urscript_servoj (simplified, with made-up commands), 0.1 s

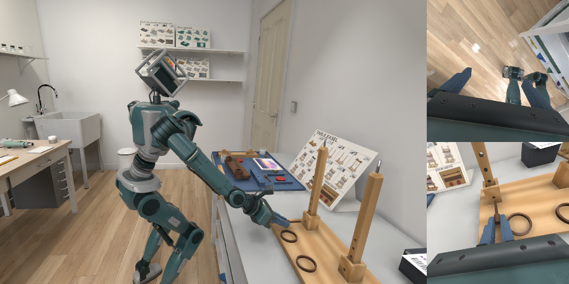R joints 69 138 -118 104 -103 -15 16, 141 -710 51, 71 -50 -50, -57 -82 1, 13. L joints 98 82 -88 128 97 -97 46, 330 332 135, 0 0 -100, 0 -100 0, 110. Torso joints 319. Base. Camera -469 -1022 514, 63 73 -28, 76 -65 3
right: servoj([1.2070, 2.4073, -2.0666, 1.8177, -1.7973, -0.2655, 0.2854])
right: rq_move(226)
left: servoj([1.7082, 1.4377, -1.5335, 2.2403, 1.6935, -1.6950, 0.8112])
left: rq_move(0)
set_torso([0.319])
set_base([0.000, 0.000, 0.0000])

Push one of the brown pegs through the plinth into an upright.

right: servoj([1.2117, 2.4003, -2.0623, 1.8128, -1.7915, -0.2580, 0.2814])
right: rq_move(255)
set_base([0.000, 0.000, -0.0004])
